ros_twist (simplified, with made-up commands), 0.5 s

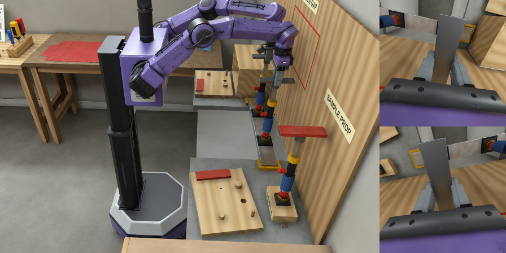R 618 -122 1164, 1 0 -100, 0 100 0, 35. L 616 120 1165, 0 0 -100, -1 100 0, 35. Base. Camera 283 -1321 1808, -2 80 -60, 100 4 1

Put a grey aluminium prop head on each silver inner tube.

right_twist: {linear: {x: 0.000, y: 0.000, z: 0.000}, angular: {x: 0.00, y: 0.00, z: 0.00}}
right_gripper: {position: 0.050}
left_twist: {linear: {x: 0.000, y: 0.000, z: 0.000}, angular: {x: 0.00, y: 0.00, z: 0.00}}
left_gripper: {position: 0.050}
cmd_vel: {linear: {x: 0.000, y: 0.000}, angular: {z: 0.000}}
